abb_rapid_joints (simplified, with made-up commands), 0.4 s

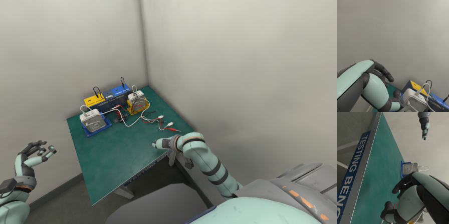R joints -4 14 -22 137 42 -86 -23, 354 -109 861, 49 -12 -86, 36 93 7, 12, tips 15 22 91, 15 57 92, 5 36 62. L joints -12 17 9 130 41 -36 81, 440 278 969, 70 -69 -19, -71 -71 -4, 12, tips 14 -22 91, 15 -56 92, 5 -36 62. Torso joints 263. Base. Head -21 45. Camera 121 -29 1385, 58 -26 -77, -36 -93 4
T_ROB_R: MoveAbsJ [-4.1,14.2,-22.3,137.4,42.1,-86.2,-22.8], v10, fine, tool0;
T_ROB_R: g_MoveTo 11.7;
T_ROB_R: Set_thumb [14.7,22.2,91.0];
T_ROB_R: Set_index [14.5,56.6,91.8];
T_ROB_R: Set_middle [5.5,36.4,62.4];
T_ROB_L: MoveAbsJ [-12.0,17.0,8.5,130.4,41.0,-36.0,81.3], v10, fine, tool0;
T_ROB_L: g_MoveTo 11.6;
T_ROB_L: Set_thumb [14.1,-22.0,90.6];
T_ROB_L: Set_index [14.7,-56.3,91.9];
T_ROB_L: Set_middle [4.8,-36.1,61.8];
Set_torso [263.0];
Set_base [0.0,0.0,0.0];
Set_head [-21.3,44.7];

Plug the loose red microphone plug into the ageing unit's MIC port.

T_ROB_R: MoveAbsJ [-4.1,14.1,-22.5,137.6,41.9,-86.4,-22.7], v300, fine, tool0;
T_ROB_R: Set_thumb [14.7,22.0,91.0];
T_ROB_R: Set_index [14.6,56.3,91.7];
T_ROB_R: Set_middle [4.7,36.5,62.6];
T_ROB_L: MoveAbsJ [-12.2,17.1,8.6,130.5,41.2,-35.9,81.2], v400, fine, tool0;
T_ROB_L: Set_thumb [14.2,-22.0,91.1];
T_ROB_L: Set_index [14.7,-56.4,91.9];
T_ROB_L: Set_middle [4.8,-36.2,61.8];
Set_base [7.4,-35.9,-10.8];
